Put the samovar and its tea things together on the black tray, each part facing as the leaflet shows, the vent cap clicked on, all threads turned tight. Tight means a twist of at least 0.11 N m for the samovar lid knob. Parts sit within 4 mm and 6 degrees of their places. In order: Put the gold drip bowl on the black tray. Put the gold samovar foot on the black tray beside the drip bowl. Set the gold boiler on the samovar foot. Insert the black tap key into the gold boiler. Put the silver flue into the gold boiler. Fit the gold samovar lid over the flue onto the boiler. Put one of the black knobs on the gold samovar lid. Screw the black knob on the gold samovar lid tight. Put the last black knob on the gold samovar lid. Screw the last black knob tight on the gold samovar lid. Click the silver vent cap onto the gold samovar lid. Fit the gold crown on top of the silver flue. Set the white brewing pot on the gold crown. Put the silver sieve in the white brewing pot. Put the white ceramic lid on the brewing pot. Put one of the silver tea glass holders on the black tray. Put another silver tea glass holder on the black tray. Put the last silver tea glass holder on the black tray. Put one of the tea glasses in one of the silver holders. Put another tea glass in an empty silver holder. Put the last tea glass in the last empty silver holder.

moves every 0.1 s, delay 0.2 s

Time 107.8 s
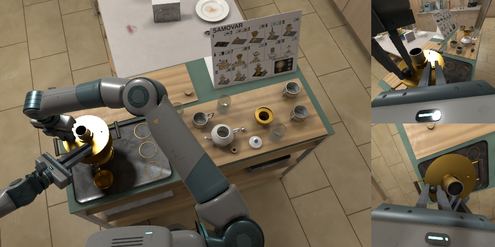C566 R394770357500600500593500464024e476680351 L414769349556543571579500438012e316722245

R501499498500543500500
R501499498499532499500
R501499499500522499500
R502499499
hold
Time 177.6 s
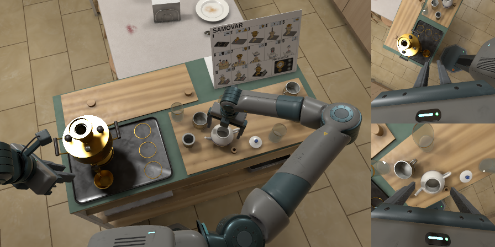C566 R541800378500600499592500461118e612703341 L423703306515597519579500439027e334654264

R500509500
R500520501501501500500
R500531501
R500537500e491512509
R500536500
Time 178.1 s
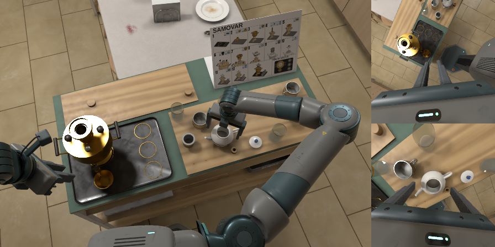C566 R541804378500600500592500460118e611705342 L423703306515597519579500439027e335654264

R500532499
R500521499
hold
hold
R500500499500500500460
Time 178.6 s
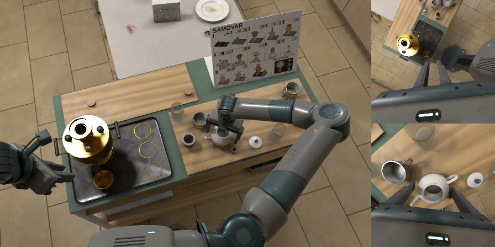C566 R541816379500600500592500460118e608709345 L423703306515597519579500439027e335654264

R500499499500500500460
R500499499500500500460
R500499499500500500490
R500497499500500500490
R500488499500500500490
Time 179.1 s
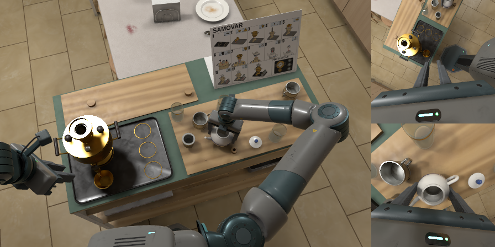C566 R541817379500600500592500460098e608709345 L423703306515597519579500439027e335654264

R498475499
R492457498
R484443497e499477500
R472437495e491473507
R461438494e481473515
R451444493e470472523
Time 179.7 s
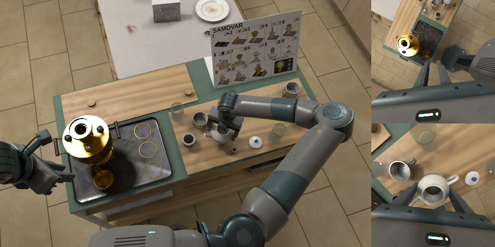C566 R539804378500600500592500460098e609703344 L423703306515597519579500439027e335654264

R444450492
R439456491
R437460490
R435463490e448476529
R434465490e442476528
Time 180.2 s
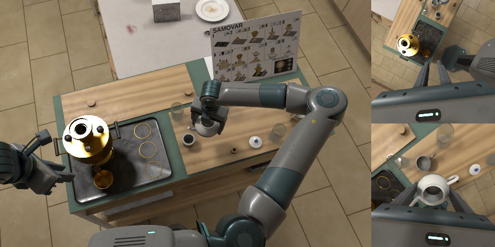C566 R518783376500600500592500460098e595693354 L423704306515597519579500439027e335654264

R433467490e441475525
R432468490e438478523
R432468490e438478519
R432468490e437479516
R433468489e436480512
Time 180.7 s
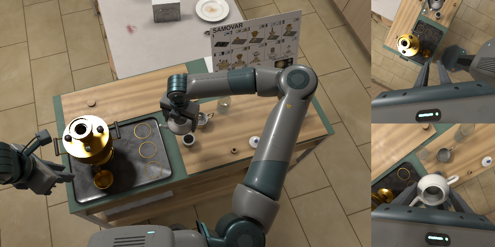C566 R492770372501600500592499460098e571683364 L423704306515597519579500439027e335653264

R433468490e436481509
R433468490e436481505
R433468490501499501500
R433469490
R433468490
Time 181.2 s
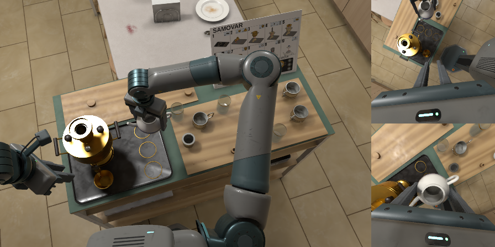C566 R464758369501600500592499460098e545674367 L422704306515597519579500439027e335654264

R433469490
R433469490
R433471490
R432473490
R431478490
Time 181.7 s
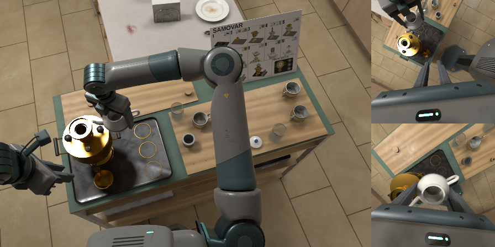C566 R437746365500600500592500461098e519669364 L422704306515597519579500439027e335654264

R433485490
R447499491
R464511494
R483514497
R495509499500500501500
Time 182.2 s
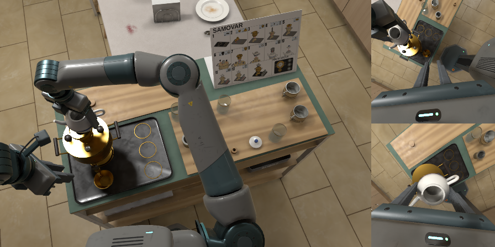C566 R411740362501600500592499461098e495670357 L422704306515597519579500439027e335653264

hold
R501499499
hold
hold
R502503499
